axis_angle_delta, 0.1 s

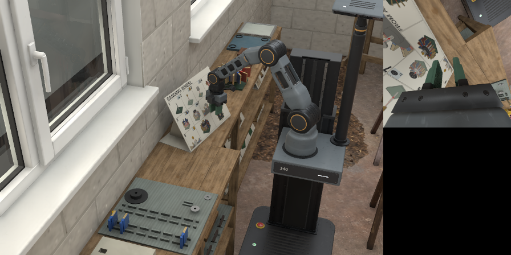R -83 -440 171, 0 -1 -100, 46 89 -1, 26. Base. Camera 2038 139 1437, -81 -27 -53, -32 95 0

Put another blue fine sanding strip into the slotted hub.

position: 0.0 0.0 0.0
base: 6.3 0.0 0.0
